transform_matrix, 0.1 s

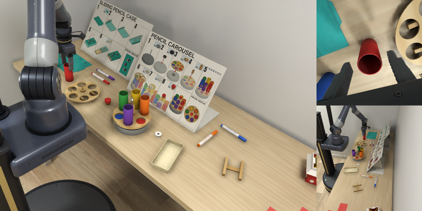R 348 324 90, -1 -1 -100, -9 -100 1, 61. Base. Camera -305 -831 907, 59 50 -63, 69 -72 7
matrix: 0.996 -0.091 -0.006 0.348 -0.091 -0.996 -0.009 0.324 -0.005 0.009 -1.000 0.090; gripper: 0.061
base: 0.000 0.000 0.000

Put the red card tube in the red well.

matrix: 0.996 -0.091 -0.005 0.348 -0.091 -0.996 -0.008 0.324 -0.004 0.008 -1.000 0.075
